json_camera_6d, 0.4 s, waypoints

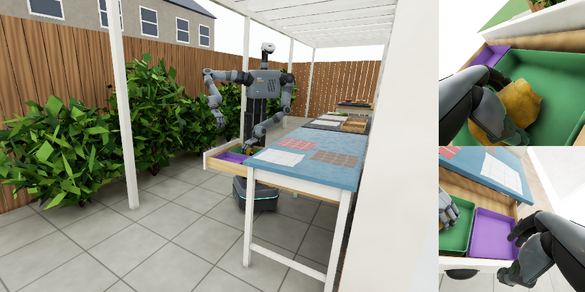R 1 -157 1818, -1 96 29, 49 26 -83, 50, tips 17 13 123, 27 80 125, 6 80 124, -16 80 121. L 231 56 1914, -12 96 23, 84 -3 54, 80, tips 16 1 123, 28 -95 125, 6 -95 124, -17 -95 121. Base. Camera 1297, 1 -96 -29
{"right": {"position": [0.001, -0.157, 1.818], "rotation": [0.874, -0.137, 0.467, 0.487, 0.261, -0.834], "gripper": 0.050, "thumb": [0.017, 0.013, 0.123], "index": [0.027, 0.080, 0.125], "middle": [0.006, 0.080, 0.124], "ring": [-0.016, 0.080, 0.121]}, "left": {"position": [0.231, 0.056, 1.914], "rotation": [-0.524, -0.262, 0.810, 0.843, -0.027, 0.537], "gripper": 0.080, "thumb": [0.016, 0.001, 0.123], "index": [0.028, -0.095, 0.125], "middle": [0.006, -0.095, 0.124], "ring": [-0.017, -0.095, 0.121]}, "base": [0.000, 0.000, 0.000]}

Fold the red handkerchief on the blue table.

{"right": {"position": [0.015, -0.155, 1.814], "rotation": [0.865, -0.142, 0.481, 0.502, 0.259, -0.825], "gripper": 0.042, "thumb": [0.017, 0.018, 0.123], "index": [0.027, 0.075, 0.125], "middle": [0.006, 0.075, 0.124], "ring": [-0.016, 0.075, 0.121]}, "left": {"position": [0.230, -0.007, 1.895], "rotation": [-0.582, -0.258, 0.771, 0.805, -0.045, 0.592], "gripper": 0.070, "thumb": [0.017, -0.007, 0.123], "index": [0.027, -0.088, 0.125], "middle": [0.006, -0.087, 0.124], "ring": [-0.016, -0.087, 0.121]}, "base": [0.000, 0.000, 0.000]}
